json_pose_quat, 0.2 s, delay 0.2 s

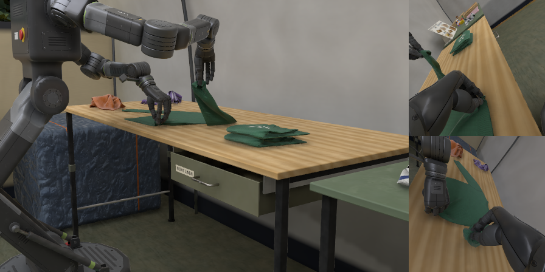R 478 -247 954, -1 0 -100, 49 87 0, 0, tips 16 40 125, 22 52 126, 7 52 126, -12 47 122, -27 49 110. L 363 -130 805, 2 -7 -100, -28 96 -8, 0, tips 14 -37 124, 21 -50 126, 3 -50 125, -12 -47 122, -27 -49 109. Base. Camera -466 -1696 1062, 54 82 -18, 83 -55 0
{"right": {"position": [0.478, -0.247, 0.954], "rotation": [0.005, -0.252, -0.968, 0.001], "gripper": 0.000, "thumb": [0.016, 0.040, 0.125], "index": [0.022, 0.052, 0.126], "middle": [0.007, 0.052, 0.126], "ring": [-0.012, 0.047, 0.122], "little": [-0.027, 0.049, 0.110]}, "left": {"position": [0.363, -0.130, 0.805], "rotation": [0.004, -0.142, 0.989, -0.038], "gripper": 0.000, "thumb": [0.014, -0.037, 0.124], "index": [0.021, -0.050, 0.126], "middle": [0.003, -0.050, 0.125], "ring": [-0.012, -0.047, 0.122], "little": [-0.027, -0.049, 0.109]}, "base": [0.000, 0.000, 0.000]}

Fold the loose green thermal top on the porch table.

{"right": {"position": [0.479, -0.215, 0.981], "rotation": [0.005, -0.236, -0.972, 0.001], "thumb": [0.021, 0.087, 0.097], "index": [0.018, 0.024, 0.111], "middle": [0.005, 0.038, 0.118]}, "left": {"position": [0.363, -0.127, 0.808], "rotation": [0.007, -0.134, 0.989, -0.056], "thumb": [0.021, -0.080, 0.099], "index": [0.019, -0.026, 0.112], "middle": [0.005, -0.038, 0.118], "ring": [-0.012, -0.046, 0.122]}}
